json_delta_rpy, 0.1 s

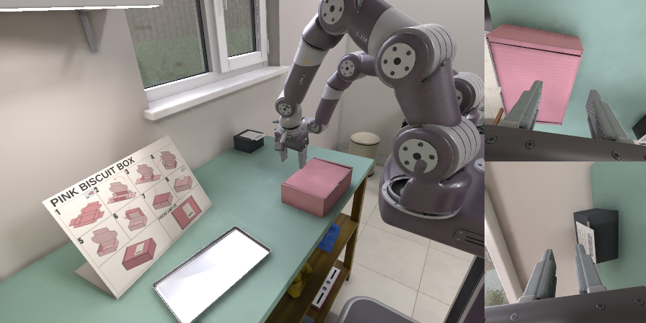R 699 -287 145, 98 -7 -20, -20 -2 -98, 28. L 432 27 173, 7 -26 -96, 100 -2 8, 60. Base. Camera 43 716 600, 59 -66 -47, -77 -63 -8

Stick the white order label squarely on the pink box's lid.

{"right": {"position": {"x": 0.6, "y": 4.2, "z": 0.8}, "rotation": {"roll": 0.3, "pitch": -1.0, "yaw": 0.5}}}
